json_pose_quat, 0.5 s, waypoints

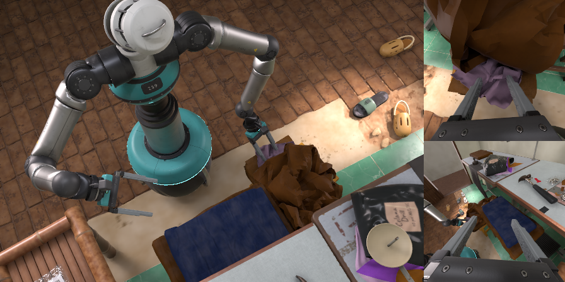R 415 -150 931, 36 75 -55, 79 -56 -24, 80. L 266 335 419, 59 18 -79, 30 -95 1, 56. Camera 898 -113 2144, -41 14 -90, 45 89 -7
{"right": {"position": [0.415, -0.150, 0.931], "rotation": [0.308, -0.806, -0.355, -0.360], "gripper": 0.080}, "left": {"position": [0.266, 0.335, 0.419], "rotation": [0.045, -0.935, -0.144, -0.321], "gripper": 0.056}}

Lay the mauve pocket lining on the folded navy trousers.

{"left": {"position": [0.273, 0.337, 0.402], "rotation": [0.047, -0.935, -0.143, -0.322], "gripper": 0.046}}
